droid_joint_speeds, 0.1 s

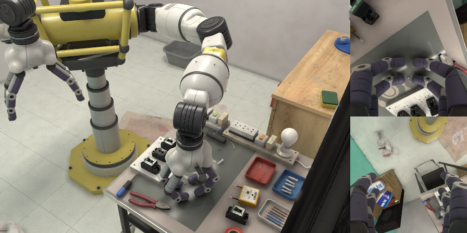R joints 122 26 -94 93 -62 98 140, 642 -130 262, 0 0 -100, -30 95 0, 202, tips 29 -117 235, 29 116 235, -29 116 235, -29 -116 235. L joints 105 23 -113 55 -70 83 -51, 927 331 4, 0 0 -100, 18 -98 0, 19, tips 29 23 210, 29 -22 210, -29 -23 210, -29 23 211. Torso joints 412. Camera 1656 153 956, -76 14 -63, 18 98 -1

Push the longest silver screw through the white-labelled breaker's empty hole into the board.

[0.00, 0.00, 0.00, 0.00, 0.00, 0.00, 0.00, 0.00, 0.000, 0.000, 0.000, 0.000, 0.000, 0.000, 0.000, 0.000, 0.000, 0.000, 0.000, 0.000, 0.02, 0.02, -0.02, 0.04, 0.01, -0.01, 0.35, 0.94, 0.000, -0.020, -0.010, 0.000, 0.030, -0.010, 0.000, 0.030, -0.010, 0.000, -0.020, -0.020, 0.000]
